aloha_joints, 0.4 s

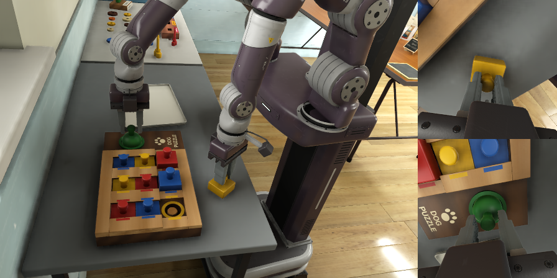R joints -23 43 20 69 0 48 -60, 510 2 88, -1 0 -100, 99 -12 -1, 33. L joints 1 6 48 116 0 10 -59, 306 192 49, -1 0 -100, -85 -53 1, 20. Torso joints 639. Base. Camera 588 718 603, -32 -73 -60, -94 31 12
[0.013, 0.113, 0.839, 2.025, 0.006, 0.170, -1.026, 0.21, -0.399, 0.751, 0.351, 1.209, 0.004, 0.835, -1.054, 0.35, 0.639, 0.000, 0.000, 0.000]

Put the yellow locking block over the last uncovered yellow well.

[0.015, 0.086, 0.817, 2.042, 0.006, 0.203, -1.033, 0.10, -0.396, 0.717, 0.343, 1.224, 0.003, 0.862, -1.057, 0.35, 0.639, 0.000, 0.000, 0.000]
